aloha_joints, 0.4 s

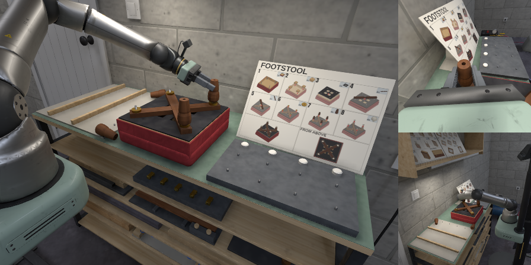R joints -46 63 -64 100 -20 30 100, 626 -158 190, 23 -87 -43, -97 -26 1, 33. Torso joints 511. Base. Camera -92 -505 457, 75 42 -51, 49 -87 2
[-0.802, 1.106, -1.121, 1.737, -0.354, 0.530, 1.747, 0.30, 0.511, 0.000, 0.000, 0.000]

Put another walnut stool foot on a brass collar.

[-0.803, 1.113, -1.121, 1.738, -0.352, 0.525, 1.754, 0.43, 0.511, 0.000, 0.000, 0.000]
